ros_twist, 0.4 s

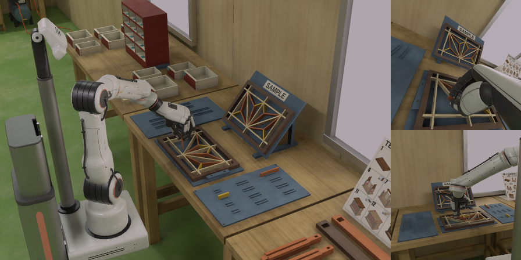R 461 285 61, 13 4 -99, 95 -30 12, 0, tips 21 56 176, 33 77 178, 8 77 177, -14 60 79, -31 60 72. Base. Camera -160 -1535 1233, 30 80 -51, 93 -36 -2

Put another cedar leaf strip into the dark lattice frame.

twist: {linear: {x: -0.008, y: 0.009, z: -0.009}, angular: {x: 0.01, y: 0.00, z: 0.03}}
gripper: {position: 0.000}
thumb: {thumb_x: 0.000, thumb_y: 0.000, thumb_z: 0.000}
index: {index_x: 0.000, index_y: 0.000, index_z: 0.000}
middle: {middle_x: 0.000, middle_y: 0.000, middle_z: 0.000}
ring: {ring_x: 0.000, ring_y: 0.000, ring_z: 0.000}
little: {little_x: 0.000, little_y: 0.000, little_z: 0.000}
cmd_vel: {linear: {x: 0.000, y: 0.000}, angular: {z: 0.000}}
